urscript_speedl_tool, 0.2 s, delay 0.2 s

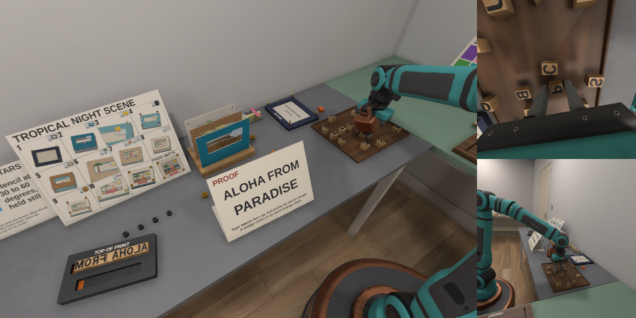R 464 605 688, 0 100 0, 60 0 -80, 32. Base. Camera 632, -4 73 68, 100 6 0

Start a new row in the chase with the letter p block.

speedl(in_tool([-0.020, 0.005, -0.087, -0.01, -0.01, 0.09]), a=5)
rq_move(255)
set_base([0.000, 0.000, 0.00])
